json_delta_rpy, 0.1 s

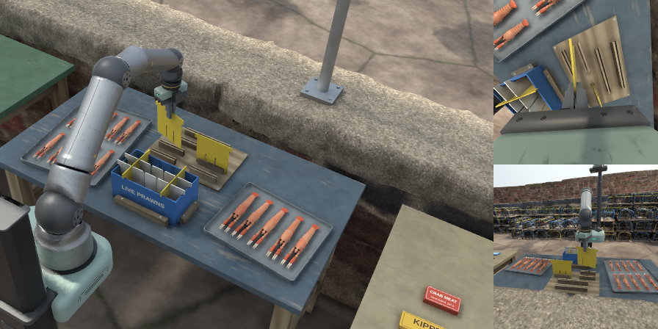R 675 74 213, 0 0 -100, 95 -31 0, 2. Base. Camera -639 -761 1401, 69 27 -67, 45 -88 11

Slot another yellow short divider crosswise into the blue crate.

{"arm": {"position": {"x": -9.7, "y": -2.5, "z": 6.7}, "rotation": {"roll": -0.1, "pitch": 0.2, "yaw": -4.2}, "grip": 0.00}}
